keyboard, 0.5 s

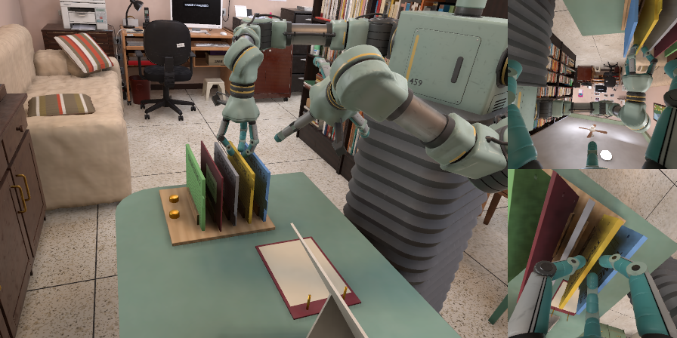R -12 408 900, 0 100 0, 94 0 34, 25, tips 0 -20 146, 18 10 146, -18 10 146. L 154 239 748, -5 50 86, -80 50 -33, 142, tips 0 104 131, 90 -52 133, -90 -52 133. Base. Camera 567, 3 46 89, 100 -7 0

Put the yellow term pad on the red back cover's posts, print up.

R> f5 w1
